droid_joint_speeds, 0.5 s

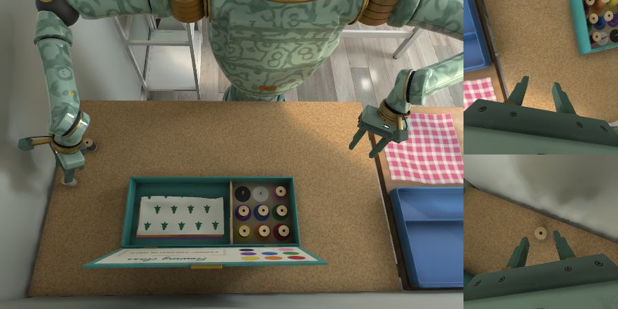R joints 89 88 -96 102 -149 77 59, 456 -605 82, 30 -44 -85, -82 -57 1, 49. L joints 102 73 -97 140 -132 83 21, 411 243 143, 34 -17 -93, -43 -90 1, 48. Torso joints 275. Base. Camera 706 -149 842, -37 3 -93, 1 100 3

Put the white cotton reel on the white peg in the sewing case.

[-0.12, -0.09, -0.05, -0.18, 0.03, -0.23, 0.13, 0.56, 0.00, 0.00, 0.00, 0.00, 0.00, 0.00, 0.00, 0.56, 0.000, 0.000, 0.000, 0.000]
